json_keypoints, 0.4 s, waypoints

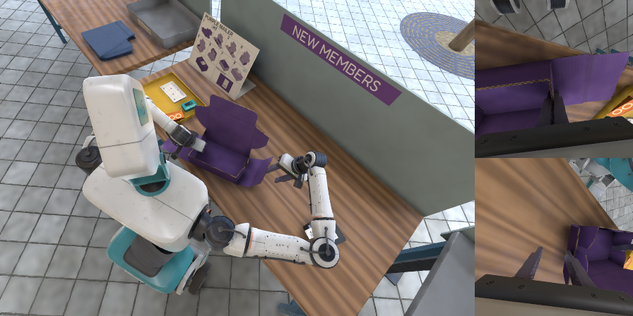R 414 -303 78, -2 42 -91, -4 91 42, 58. L 401 71 28, 42 1 -91, -5 100 -1, 3. Base. Camera -86 -295 986, 48 16 -86, 47 -88 10
{"right": {"points": [416.7, -353.9, 186.8, 415.8, -338.9, 61.5, 412.5, -268.0, 94.4]}, "left": {"points": [350.4, 69.7, 136.6, 400.7, 82.3, 27.8, 401.9, 59.3, 28.1]}, "base": [0.0, 0.0, 0.000]}

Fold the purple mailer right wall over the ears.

{"right": {"points": [414.0, -291.9, 230.3, 413.7, -295.4, 102.3, 409.5, -210.5, 131.4]}, "left": {"points": [350.3, 67.0, 134.0, 400.5, 79.6, 25.3, 401.5, 59.6, 25.2]}, "base": [0.0, -0.1, 0.000]}
